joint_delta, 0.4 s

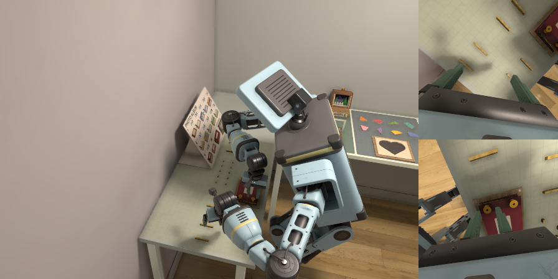R joints 108 2 -95 122 -101 90 40, 262 49 64, 0 1 -100, 99 -17 0, 32. L joints 93 74 -69 131 -92 73 -12, 407 259 113, 14 -32 -94, -92 -38 -1, 106. Torso joints 402. Base. Camera 333 1130 1222, 10 -78 -61, -99 -13 0

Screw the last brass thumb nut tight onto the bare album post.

R550551563447573521314500
